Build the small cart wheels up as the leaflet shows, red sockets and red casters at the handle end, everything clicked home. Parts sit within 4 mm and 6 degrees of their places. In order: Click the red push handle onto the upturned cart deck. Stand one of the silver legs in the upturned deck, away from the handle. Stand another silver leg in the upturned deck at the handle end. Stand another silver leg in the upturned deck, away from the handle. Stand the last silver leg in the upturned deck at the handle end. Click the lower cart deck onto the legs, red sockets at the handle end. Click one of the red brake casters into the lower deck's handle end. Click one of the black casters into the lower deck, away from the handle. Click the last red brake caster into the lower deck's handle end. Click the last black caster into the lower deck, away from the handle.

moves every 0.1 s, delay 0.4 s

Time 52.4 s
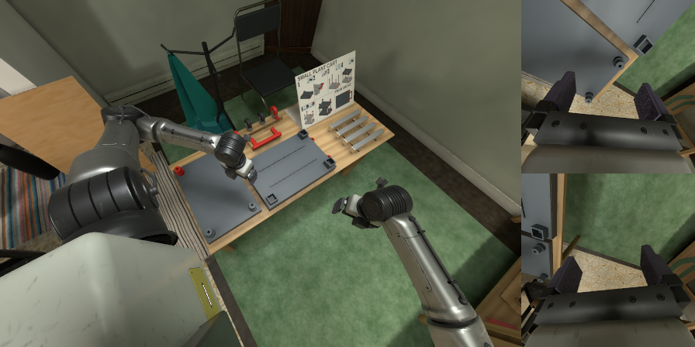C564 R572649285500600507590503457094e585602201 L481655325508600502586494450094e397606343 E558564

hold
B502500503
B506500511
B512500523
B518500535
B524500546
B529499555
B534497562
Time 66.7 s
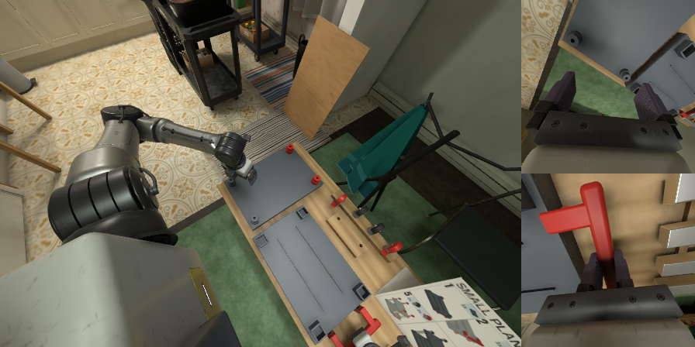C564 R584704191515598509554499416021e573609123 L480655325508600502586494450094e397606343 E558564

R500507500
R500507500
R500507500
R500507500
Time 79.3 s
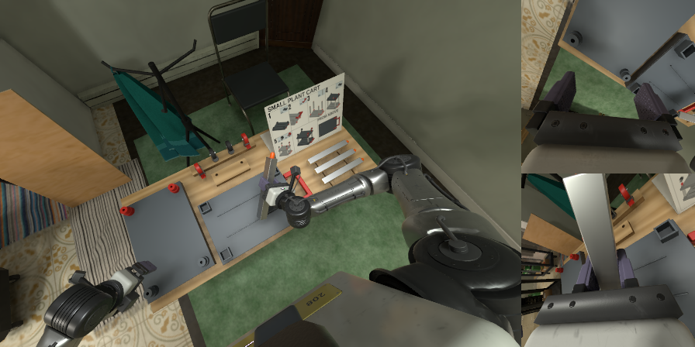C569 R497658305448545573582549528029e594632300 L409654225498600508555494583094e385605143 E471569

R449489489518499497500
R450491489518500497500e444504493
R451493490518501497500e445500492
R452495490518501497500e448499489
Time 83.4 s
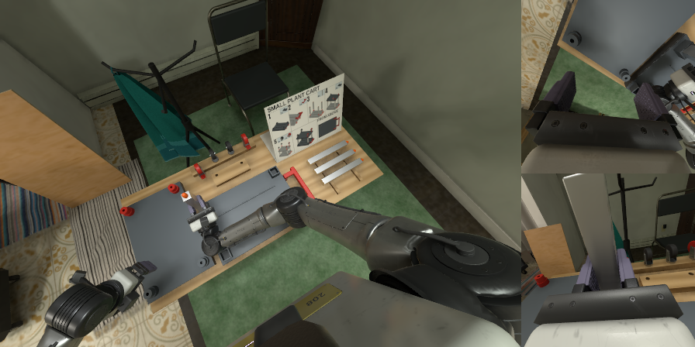C569 R435669292452483586587500549029e526643278 L408655225498600508555494583094e385606143 E471569

R501500499500500500522
R501500499
R501499499
hold
hold
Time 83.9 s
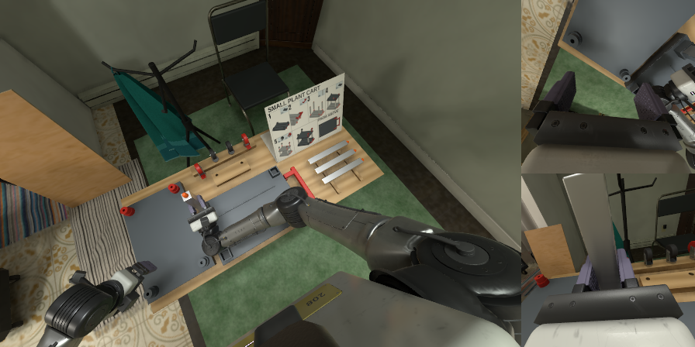C569 R435669292452482586587500549029e527643279 L408654225498600508555494583094e385605143 E471569

hold
R501500499
R505496491
R511492481
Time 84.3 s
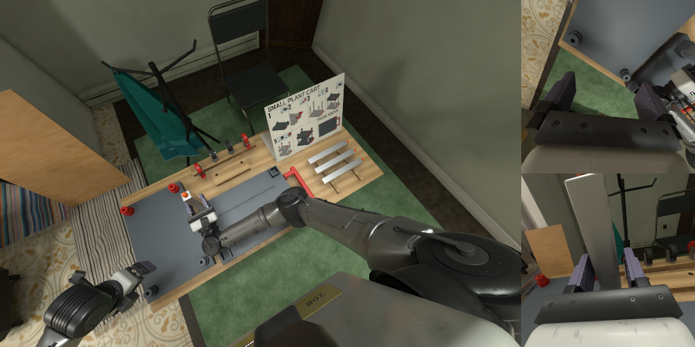C569 R435668292452482586587500549052e527643279 L408654225498600508555494583094e385605143 E471569

R515490473
R518489470499500500503
R522490473494499501500
R527492479488497503500
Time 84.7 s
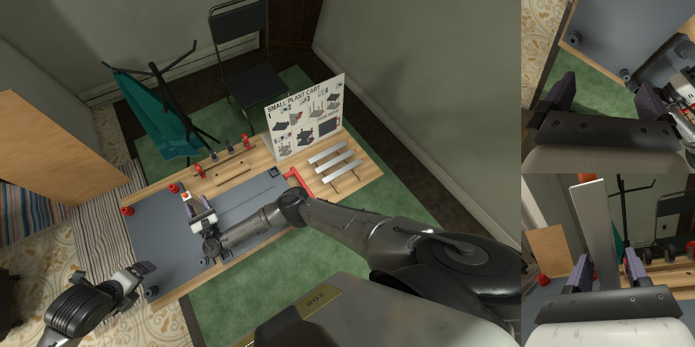C569 R437667288452482586587500549052e529644279 L408654225498600508555494583094e385605143 E471569

R534496490484497503500e533505510
R538500499482497503500e538503514
R540503505482497503500e542502515
R541504508482498504500e545500514
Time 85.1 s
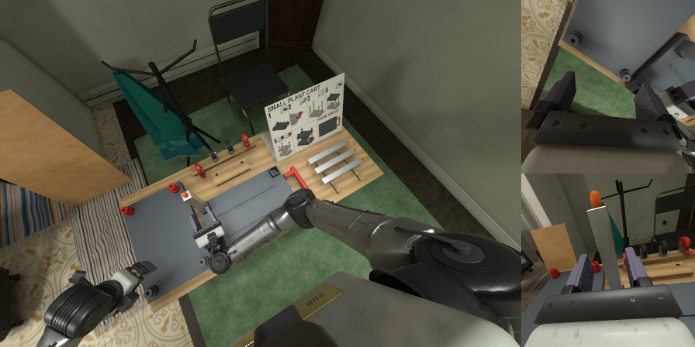C569 R447663276451490586586506550052e537647278 L408654225498600508555494583094e385605143 E471569

R541505511482499504500e547497514
R542506514482500503500e548494514
R543506516482500503500e550490514
R544506516482501503500e551486513
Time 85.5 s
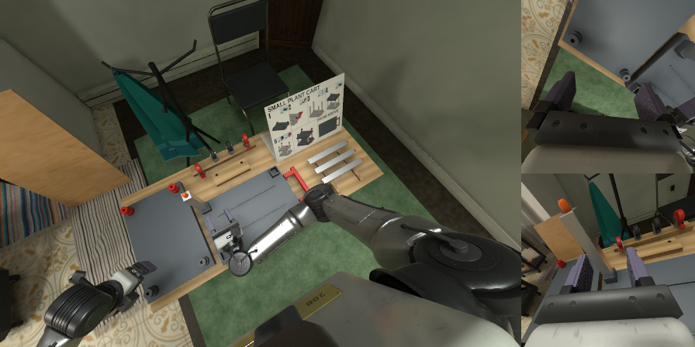C569 R463663277447511584583524550055e555648285 L409654225498600508555494583094e385605143 E471569

R545507518482502503500
R546508519482502502500
R547508520482503502500
R548508521482504502500
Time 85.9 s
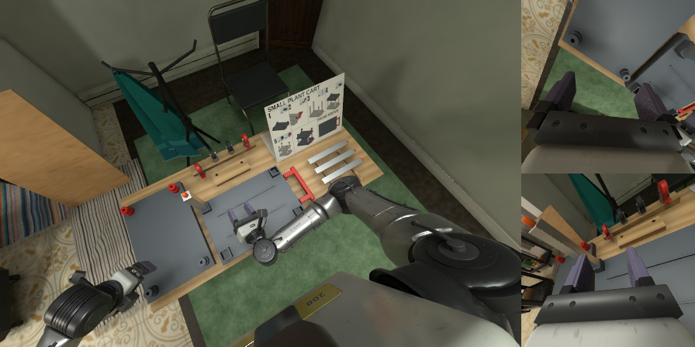C569 R482666284446531578582540541055e576644290 L408654225498600508555494583094e385605143 E471569

R549509521482505502500e550465510
R550509522483506501500
R549509523484507500500
R549509522484508499500
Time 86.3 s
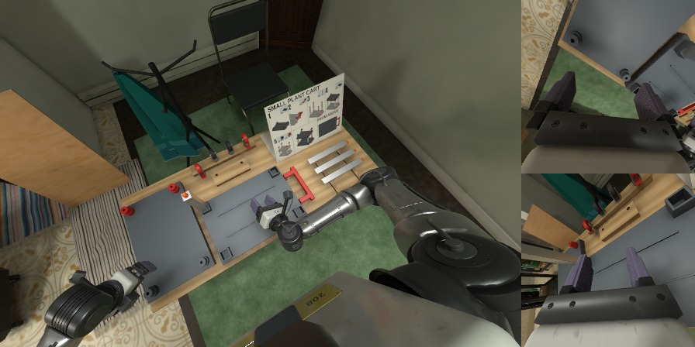C569 R502669292448549570582552525055e599634294 L408654225498600508555494583094e385605143 E471569

R549509522484509499500
R550509523485510499500
R549510523486510498500
R550510523486511497500
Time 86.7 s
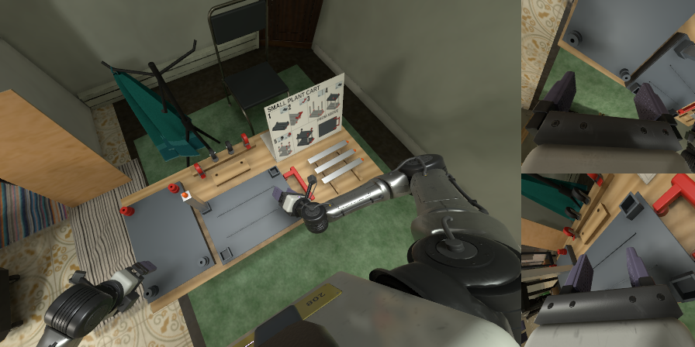C569 R523673301454565560583556503055e619617297 L409654225498600508555494583094e385605143 E471569

R550510523487512497500
R549510523487512496500
R549511523487513495500
R548511523488513495500
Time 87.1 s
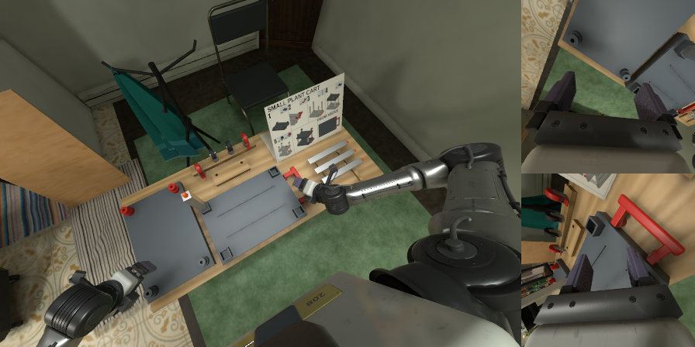C569 R545677311464578551582552478055e632600295 L409654225498600508555494583094e385605143 E471569

R547512522489513494500
R547513521489514494500
R545514520489514493500
R543514519490514493500
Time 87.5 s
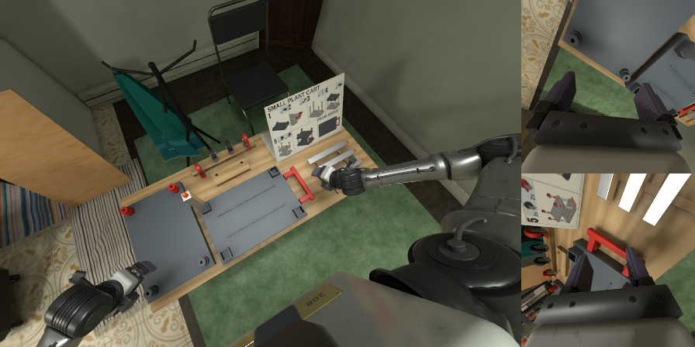C569 R566682321478589541579541454055e638588293 L408654225498600508555494583094e385605143 E471569

R541515518490515493500
R540517517490515492500
R536520516491514492500
R531522514491513493500e489512510
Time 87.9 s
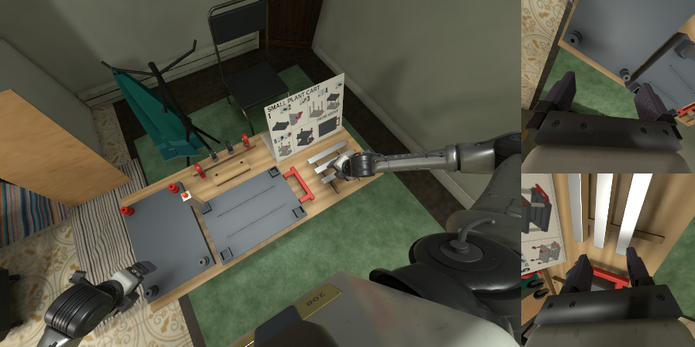C569 R585687330494596529570525433055e639584293 L409654225498600508555494583094e385605143 E471569

R522521509493511494500
R513517506495508495500
R507512501497504497500
R503507500499502498500
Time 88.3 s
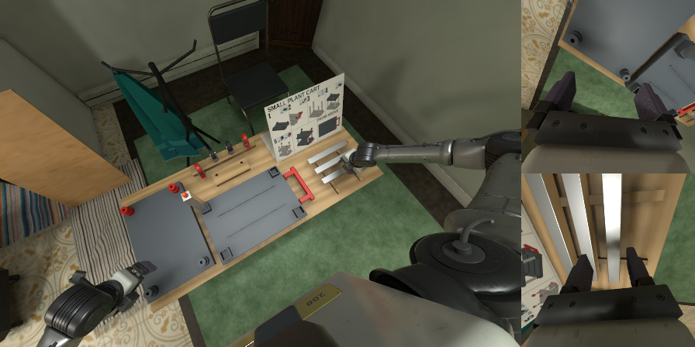C569 R601696336509599515556507417055e636588295 L409654225498600508555494583094e385605143 E471569

hold
hold
hold
hold
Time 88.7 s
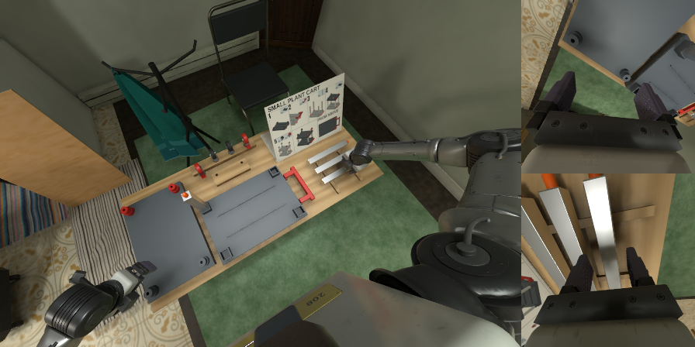C569 R605701338515598509549500413055e633592297 L408654225498600508555494583094e385605143 E471569

R500506501499501500500
R500513501
R501519501
R503521501
R503520502
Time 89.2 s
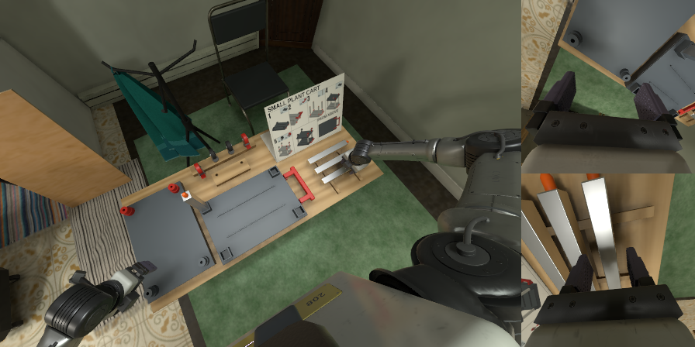C569 R605702338515598509549500413055e632593298 L409654225498600508555494583094e385605143 E471569

R502517502
R502513501
R501508501500501500460
R501504501500501500460
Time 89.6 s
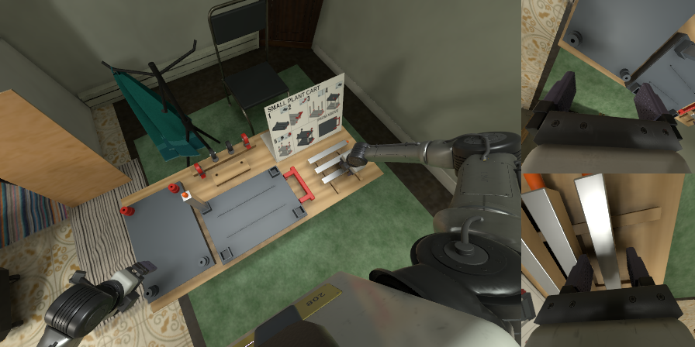C569 R606710339515599508548499412055e629599299 L409654225498600508555494583094e385605143 E471569

R500502501500500500460
hold
R500501500500500500460
R500500500501500500464
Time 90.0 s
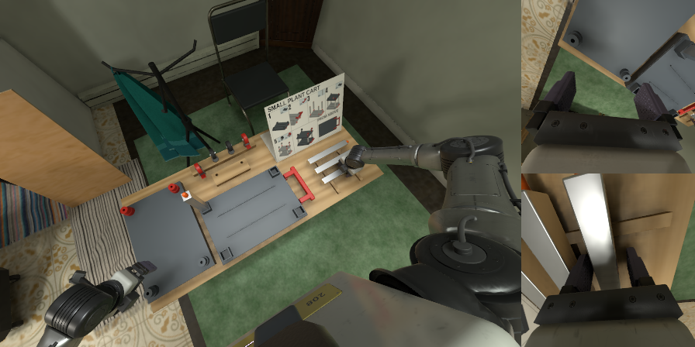C569 R606715339515599508548499412055e627602299 L409654225498600508555494583094e385605143 E471569

hold
R500500500500500500500
hold
R500500500
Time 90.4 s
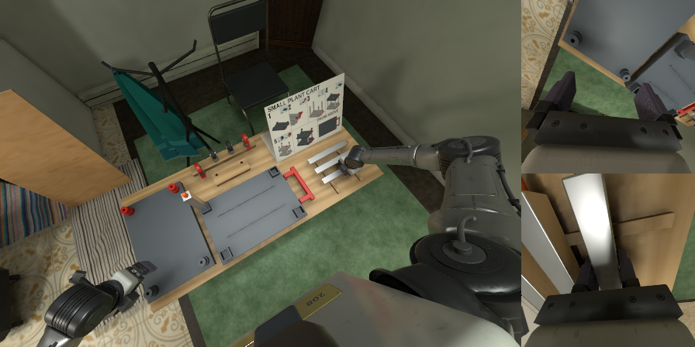C569 R606715339515598508548499412030e627602299 L408654225498600508555494583094e385605143 E471569

hold
hold
R500492500
R500484500
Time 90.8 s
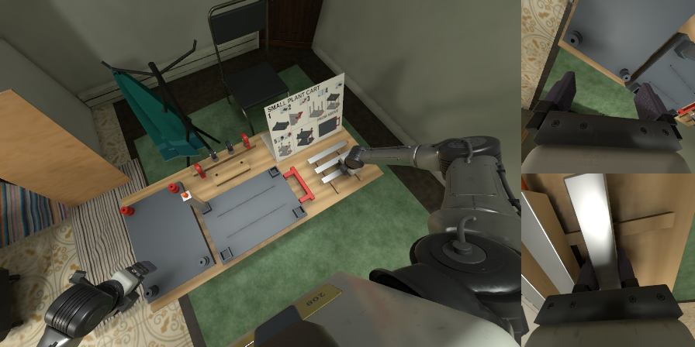C569 R606715339515598508548500412029e627602299 L409654225498600508555494583094e385605143 E471569

R500476501501499500500
R500472501503498499500
R496469501507495498500
R490468501512491497500
R484469502514489496500
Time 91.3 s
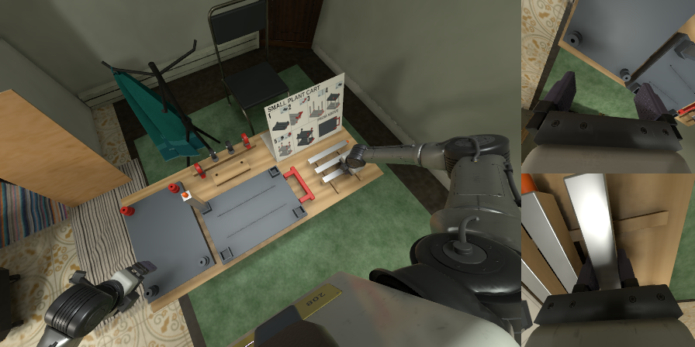C569 R606709339516598509548500412029e630598298 L408654225498600508555494583094e385605143 E471569

R480471501515489496500
R476473501515489496500
R474474501515489496500
R472476501515489496500
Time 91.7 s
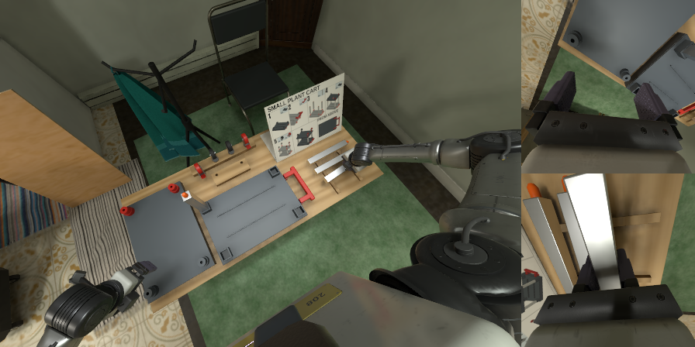C569 R602696340518595526558511419029e635589296 L409654225498600508555494583094e385605143 E471569

R471477500515489496500
R471478500514489496500
R470479500514489496500
R469479500515489496500
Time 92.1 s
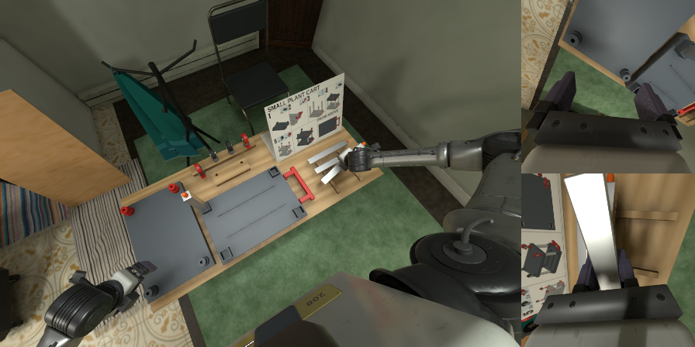C569 R592684340518585549571523434029e637587295 L408654225498600508555494583094e385605143 E471569

R469480499515489496500
R469481499515489496500e490511507
R469481499515489496500
R467480500515489496500
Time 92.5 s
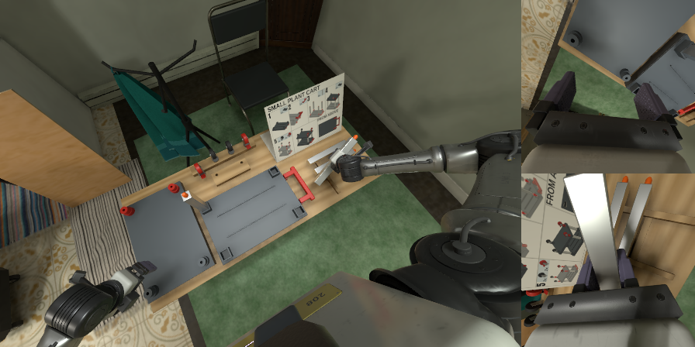C569 R579675340513572569582531453029e635590296 L409654225498600508555494583094e385605143 E471569

R467481498514489496500
R467482498515489496500
R467482498515489496500
R466482498515489496500
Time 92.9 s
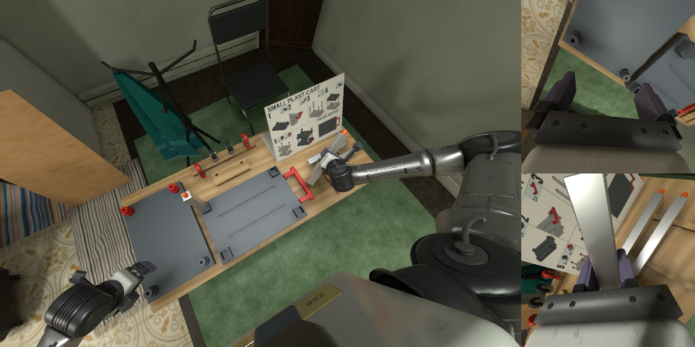C569 R565667340504554584590534474029e631596298 L409654225498600508555494583094e385605143 E471569

R466482498515489496500
R466484498515489496500
R465484498514489496500
R465485497514489495500e481511509
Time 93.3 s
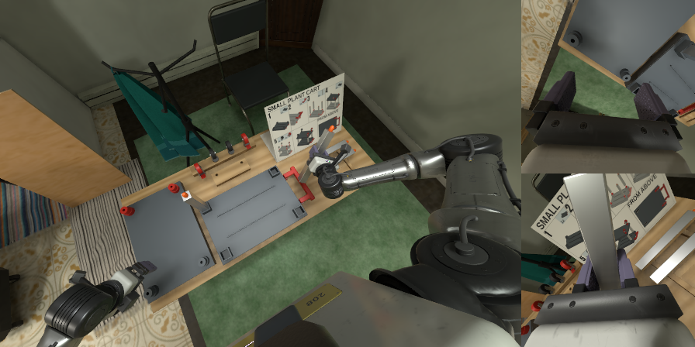C569 R551659339492534594595531496029e625602301 L409654225498600508555494583094e385605143 E471569

R465486497515489495500e480510510
R464488497515489496500
R463491496515489496500
R464497495515489496500
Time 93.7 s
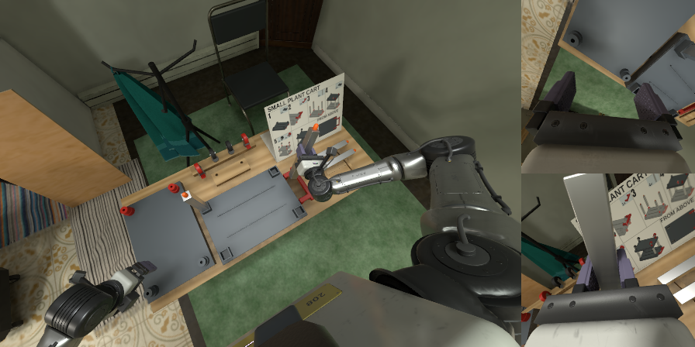C569 R536652338478515597596523518029e618608304 L408654225498600508555494583094e385605143 E471569

R466504496514489496500
R475515497513490496500
R486522498511491497500
R494520498506494498500e490507500
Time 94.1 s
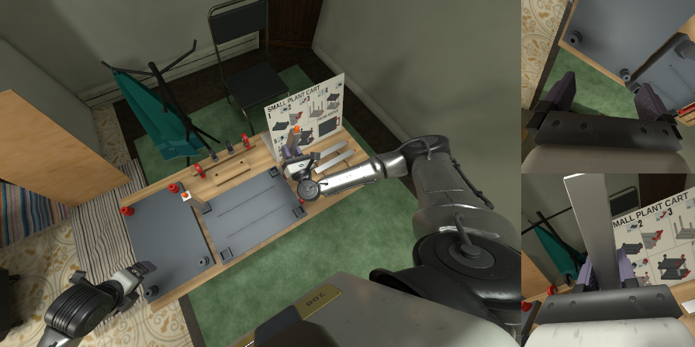C569 R520648336463495593592511537029e609614307 L409654225498600508555494583094e385605143 E471569

R499513499
R500506501
R501504500
hold
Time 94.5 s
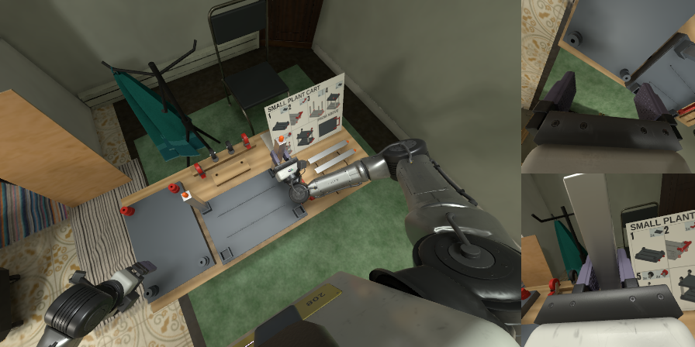C569 R513656335452483586587500549029e602619307 L409654225498600508555494583094e385605143 E471569

R500500500
hold
hold
R500500500
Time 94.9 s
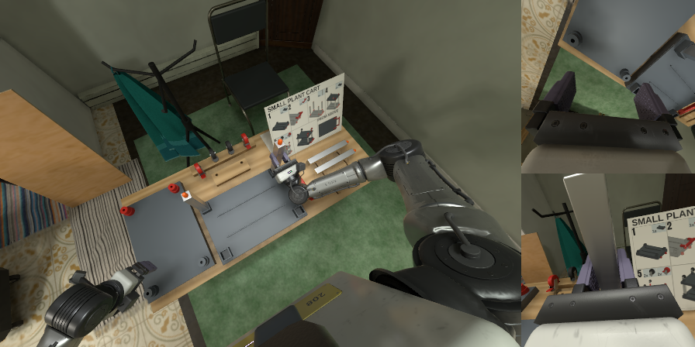C569 R513658335451483586587500549029e602619307 L408654225498600508555494583094e385605143 E471569

R499503501
R499506501500501500500
R499507501
R499507501
R500506501
R500506500
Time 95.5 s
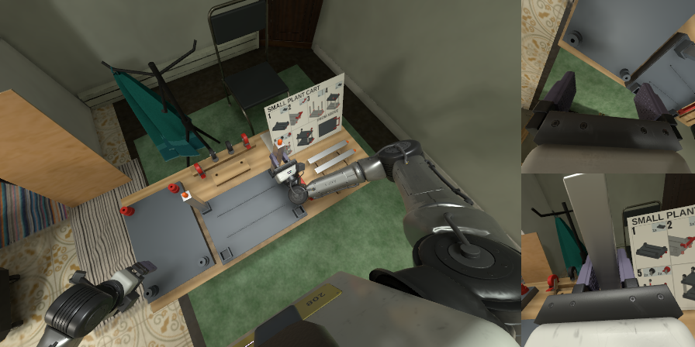C569 R512659335452483586587500549029e601620307 L409654225498600508555494583094e385605143 E471569

R500507499
R500507500
R500507500
R500507500
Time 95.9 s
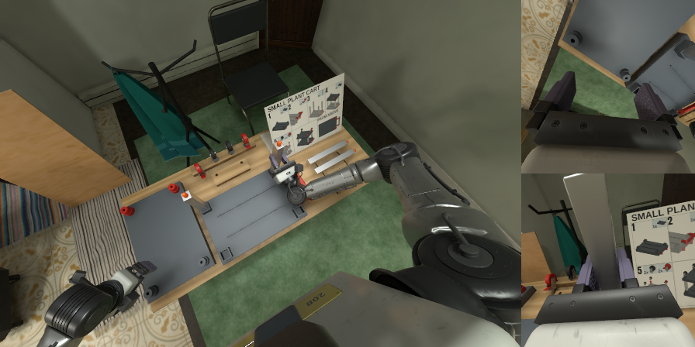C569 R512662335452483586587500548029e600622306 L409654225498600508555494583094e385605143 E471569

R500507500
R500506500
R500506500
R500507500
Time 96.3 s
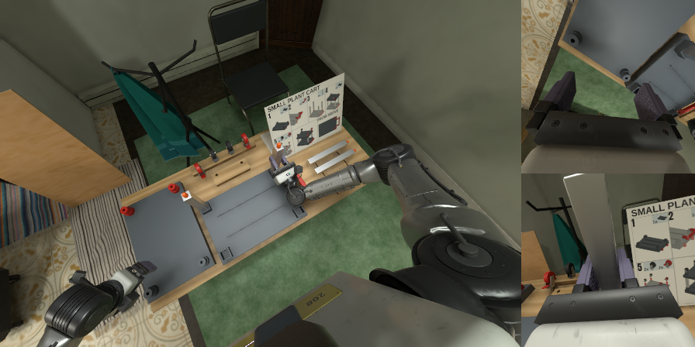C569 R512665335452483586587500548029e598623305 L409654225498600508555494583094e385605143 E471569

R500507500
R500507500
R500507500
R500510499
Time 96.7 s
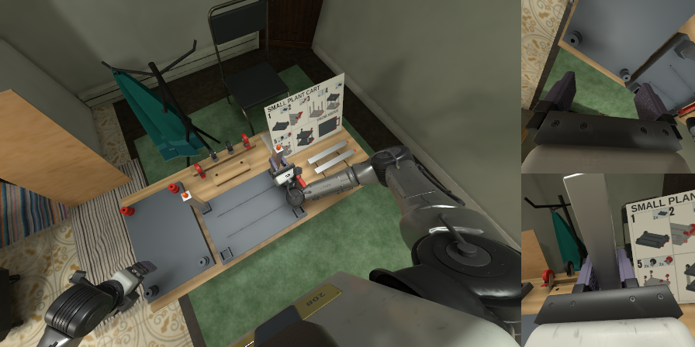C569 R512668335452483586587500548029e597625305 L409654225498600508555494583094e385605143 E471569

R500510499
R500511499500500500500
R500512499
hold
